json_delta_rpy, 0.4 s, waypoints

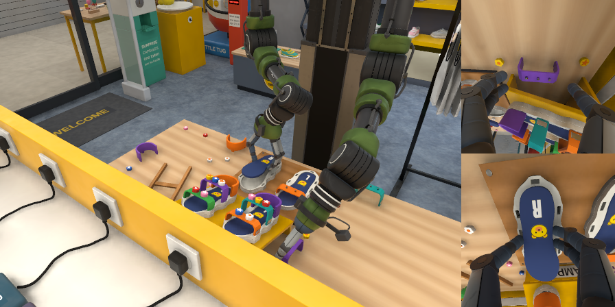R 367 -11 57, 19 0 -98, 1 100 0, 44, tips 0 -31 145, 12 29 147, -12 31 147. L 605 223 73, -2 -33 -94, 100 -6 0, 97, tips 0 57 145, 12 -56 146, -12 -56 146. Base. Camera 1102 439 691, -64 -51 -57, -60 80 -3

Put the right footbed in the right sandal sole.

{"right": {"position": {"x": 0.8, "y": 0.2, "z": -7.4}, "rotation": {"roll": -0.2, "pitch": 0.5, "yaw": 0.5}, "grip": 0.23, "thumb": {"thumb_x": 0.0, "thumb_y": 8.7, "thumb_z": -1.6}, "index": {"index_x": 0.0, "index_y": -6.8, "index_z": -1.1}, "middle": {"middle_x": 0.0, "middle_y": -7.4, "middle_z": -1.5}}, "left": {"position": {"x": 0.0, "y": -0.1, "z": 0.0}, "thumb": {"thumb_x": 0.0, "thumb_y": -0.1, "thumb_z": 0.1}, "index": {"index_x": 0.0, "index_y": -0.5, "index_z": -0.1}, "middle": {"middle_x": 0.0, "middle_y": -0.5, "middle_z": -0.1}}, "base": {"forward": -0.1, "left": -0.2, "turn_left": 0.0}}
